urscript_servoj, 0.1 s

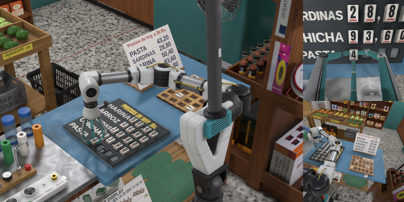R joints 93 -5 -83 63 -98 95 98, 547 205 28, 0 0 -100, -86 51 0, 28, tips 0 -20 199, 19 11 199, -17 10 199. Torso joints 255. Base. Camera -830 1106 1383, 60 -56 -57, -67 -74 1
servoj([1.6173, -0.0898, -1.4442, 1.0934, -1.7055, 1.6496, 1.7108])
rq_move(213)
set_thumb([0.000, -0.020, 0.199])
set_index([0.019, 0.011, 0.199])
set_middle([-0.017, 0.010, 0.199])
set_torso([0.255])
set_base([0.000, 0.000, 0.0000])

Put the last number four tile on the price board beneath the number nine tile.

servoj([1.6175, -0.0868, -1.4442, 1.0983, -1.7055, 1.6500, 1.7129])
rq_move(208)
set_thumb([0.000, -0.023, 0.199])
set_index([0.020, 0.012, 0.200])
set_middle([-0.019, 0.012, 0.199])
set_base([0.000, 0.000, 0.0001])
